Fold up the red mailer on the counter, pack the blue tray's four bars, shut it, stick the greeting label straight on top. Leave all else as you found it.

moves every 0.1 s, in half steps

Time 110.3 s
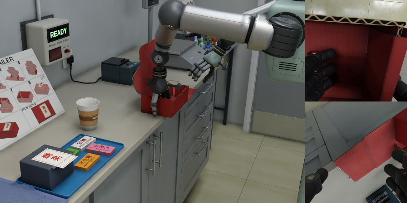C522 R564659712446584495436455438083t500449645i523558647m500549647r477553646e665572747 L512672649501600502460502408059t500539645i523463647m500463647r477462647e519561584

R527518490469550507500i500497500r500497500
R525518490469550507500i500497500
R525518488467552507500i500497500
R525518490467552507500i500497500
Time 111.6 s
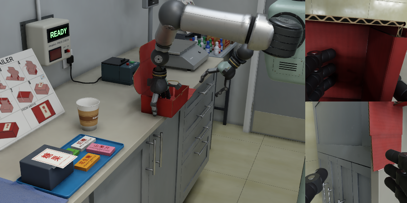C522 R576668708436577504427438529084t500448645i523550646m500549647r477551646e680577743 L512672649501600502460502408059t500539645i523463647m500463647r477462647e519561584

Rr500490501
Rm500501500r500487500
Rr500487499
Rr500487498
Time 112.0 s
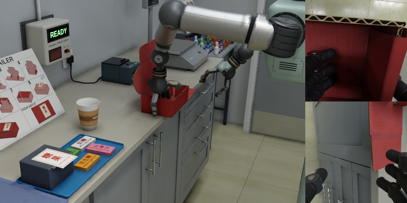C522 R576668708436577503427438529085t500448645i523551646m500551647r477538647e680577743 L512672649501600502460502408059t500539645i523463647m500463647r477462647e519561584

Rr500487498
Rr500488497
Rr500488497
Rr500488496
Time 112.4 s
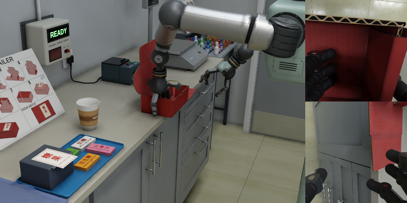C522 R576668708436577503427438529086t500447645i523551646m500551647r477520643e680577743 L512672649501600502460502408059t500539645i523463647m500463647r477462647e519561584

Rr500488496
Rr500489495
Rr500489495
Rr500489494
